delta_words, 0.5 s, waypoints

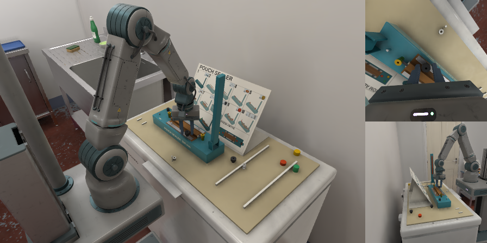R -22 670 862, 0 100 0, -100 0 6, 31. Base. Camera 764, -4 58 81, 100 6 0

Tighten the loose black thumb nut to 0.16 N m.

R right 0 ccw 59 B500500500
